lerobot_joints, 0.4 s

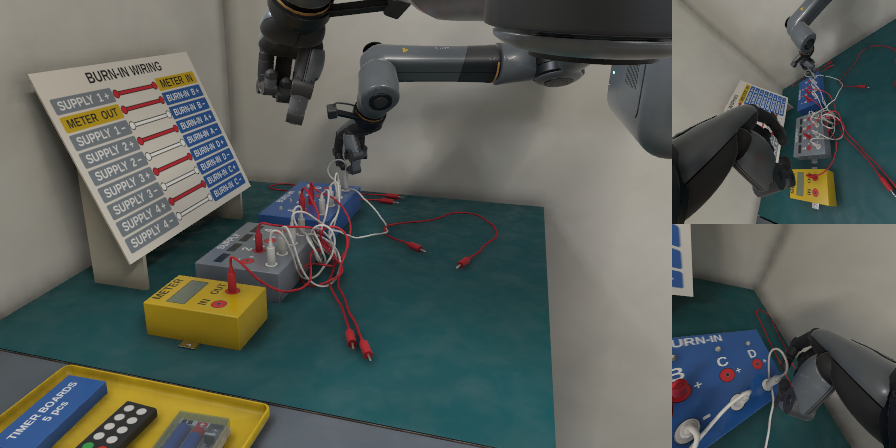R joints 20 62 -23 95 -154 82 -99, 567 -410 90, 4 -3 -100, 54 -84 5, 3, tips 17 33 108, 25 60 109, 6 44 75, -13 40 67. L joints 51 79 -46 136 77 -51 8, 502 99 293, 17 -1 -99, -48 87 -9, 7, tips 17 -30 108, 25 -63 109, 6 -44 75, -13 -40 66. Torso joints 702. Base. Camera 252 762 424, 26 -90 -35, -96 -28 0
{"right_j1.pos": 20.3, "right_j2.pos": 62.5, "right_j3.pos": -22.9, "right_j4.pos": 95.3, "right_j5.pos": -153.9, "right_j6.pos": 82.0, "right_j7.pos": -99.1, "right_grip.pos": 3, "right_thumb_x.pos": 16.7, "right_thumb_y.pos": 32.5, "right_thumb_z.pos": 107.5, "right_index_x.pos": 25.2, "right_index_y.pos": 60.2, "right_index_z.pos": 108.7, "right_middle_x.pos": 5.6, "right_middle_y.pos": 43.9, "right_middle_z.pos": 74.6, "right_ring_x.pos": -13.1, "right_ring_y.pos": 40.3, "right_ring_z.pos": 66.7, "left_j1.pos": 51.5, "left_j2.pos": 79.3, "left_j3.pos": -46.1, "left_j4.pos": 135.7, "left_j5.pos": 77.4, "left_j6.pos": -51.3, "left_j7.pos": 7.9, "left_grip.pos": 8, "left_thumb_x.pos": 17.4, "left_thumb_y.pos": -29.9, "left_thumb_z.pos": 107.9, "left_index_x.pos": 25.4, "left_index_y.pos": -63.1, "left_index_z.pos": 109.1, "left_middle_x.pos": 5.6, "left_middle_y.pos": -44.1, "left_middle_z.pos": 75.0, "left_ring_x.pos": -13.1, "left_ring_y.pos": -40.3, "left_ring_z.pos": 66.5, "t1.pos": 702.4, "forward.pos": 0.0, "left.pos": 0.0, "turn_left.pos": 0.0}

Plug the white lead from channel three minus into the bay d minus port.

{"right_j1.pos": 20.4, "right_j2.pos": 62.3, "right_j3.pos": -23.0, "right_j4.pos": 95.4, "right_j5.pos": -154.0, "right_j6.pos": 82.2, "right_j7.pos": -99.0, "right_grip.pos": 0, "right_thumb_x.pos": 17.8, "right_thumb_y.pos": 34.5, "right_thumb_z.pos": 106.6, "right_index_x.pos": 25.2, "right_index_y.pos": 58.2, "right_index_z.pos": 107.7, "right_middle_x.pos": 5.6, "right_middle_y.pos": 43.7, "right_middle_z.pos": 74.2, "right_ring_x.pos": -13.3, "right_ring_y.pos": 40.4, "right_ring_z.pos": 66.2, "left_j1.pos": 51.5, "left_j2.pos": 79.3, "left_j3.pos": -46.1, "left_j4.pos": 135.8, "left_j5.pos": 77.4, "left_j6.pos": -51.3, "left_j7.pos": 7.9, "left_grip.pos": 8, "left_thumb_x.pos": 17.3, "left_thumb_y.pos": -29.9, "left_thumb_z.pos": 107.9, "left_index_x.pos": 25.7, "left_index_y.pos": -63.4, "left_index_z.pos": 109.0, "left_middle_x.pos": 5.6, "left_middle_y.pos": -43.9, "left_middle_z.pos": 74.7, "left_ring_x.pos": -13.2, "left_ring_y.pos": -40.6, "left_ring_z.pos": 66.4, "t1.pos": 702.3, "forward.pos": 0.0, "left.pos": 0.0, "turn_left.pos": 0.0}
